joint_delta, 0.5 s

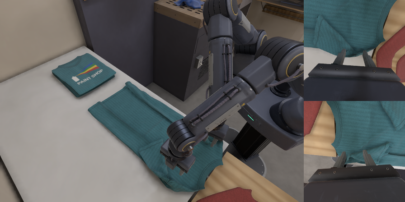R joints -23 60 18 92 -43 51 31, 421 77 98, -1 1 -100, 60 -80 -1, 53. L joints -28 66 -40 70 19 56 25, 589 131 99, -1 1 -100, -48 88 1, 54. Torso joints 571. Base. Camera 762 334 756, -24 -62 -75, -93 36 0

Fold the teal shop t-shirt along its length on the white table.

R556480521475493539357491 L508520498419497559529490 B500500500
